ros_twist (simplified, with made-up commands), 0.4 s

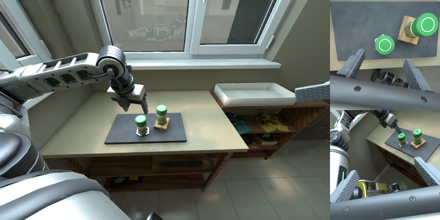R 277 -58 398, -1 86 -52, 98 -10 -19, 110. L 355 323 188, 28 10 -95, 31 -95 0, 76. Camera 114 43 468, 67 39 -63, 51 -86 0

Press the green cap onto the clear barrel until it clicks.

right_twist: {linear: {x: 0.000, y: 0.000, z: 0.000}, angular: {x: 0.00, y: 0.00, z: 0.00}}
right_gripper: {position: 0.110}
left_twist: {linear: {x: -0.043, y: -0.015, z: 0.086}, angular: {x: 0.00, y: 0.00, z: 0.00}}
left_gripper: {position: 0.076}
